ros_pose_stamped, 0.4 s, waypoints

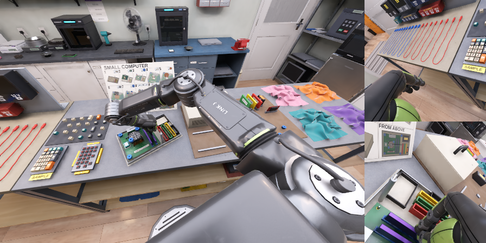R 519 -72 64, 0 0 -100, 11 -99 0, 0, tips 14 40 124, 24 48 125, 6 50 125, -10 41 61, -21 40 55. L 349 470 219, 0 0 -100, -82 -57 1, 96, tips 15 12 123, 21 -106 124, 4 -106 125, -13 -107 122, -28 -104 102. Base. Head -28 48. Camera 92 -34 570, 59 -32 -74, -47 -88 0
right_pose: {position: {x: 0.5191, y: -0.0716, z: 0.0638}, orientation: {x: 0.999, y: 0.055, z: 0.000, w: 0.001}}
right_gripper: {position: 0.0000}
right_thumb: {thumb_x: 0.0143, thumb_y: 0.0403, thumb_z: 0.1244}
right_index: {index_x: 0.0236, index_y: 0.0476, index_z: 0.1247}
right_middle: {middle_x: 0.0063, middle_y: 0.0497, middle_z: 0.1247}
right_ring: {ring_x: -0.0097, ring_y: 0.0409, ring_z: 0.0612}
right_little: {little_x: -0.0210, little_y: 0.0399, little_z: 0.0554}
left_pose: {position: {x: 0.3486, y: 0.4701, z: 0.2194}, orientation: {x: 0.885, y: -0.465, z: -0.001, w: 0.003}}
left_gripper: {position: 0.0960}
left_thumb: {thumb_x: 0.0151, thumb_y: 0.0120, thumb_z: 0.1231}
left_index: {index_x: 0.0211, index_y: -0.1057, index_z: 0.1242}
left_middle: {middle_x: 0.0040, middle_y: -0.1062, middle_z: 0.1253}
left_ring: {ring_x: -0.0125, ring_y: -0.1069, ring_z: 0.1215}
left_little: {little_x: -0.0281, little_y: -0.1044, little_z: 0.1022}
base: {forward: 0.0000, left: 0.0000, turn_left: 0.000}
head: {pan: -0.490, tilt: 0.837}

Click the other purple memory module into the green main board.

right_pose: {position: {x: 0.5186, y: -0.0710, z: 0.0527}, orientation: {x: 0.999, y: 0.055, z: 0.000, w: 0.001}}
right_thumb: {thumb_x: 0.0166, thumb_y: 0.0580, thumb_z: 0.1178}
right_index: {index_x: 0.0216, index_y: 0.0429, index_z: 0.1221}
right_middle: {middle_x: 0.0051, middle_y: 0.0436, middle_z: 0.1211}
right_ring: {ring_x: -0.0102, ring_y: 0.0414, ring_z: 0.0603}
right_little: {little_x: -0.0210, little_y: 0.0404, little_z: 0.0540}
left_pose: {position: {x: 0.3483, y: 0.4700, z: 0.2196}, orientation: {x: 0.885, y: -0.465, z: -0.001, w: 0.002}}
base: {forward: 0.0001, left: 0.0001, turn_left: 0.000}
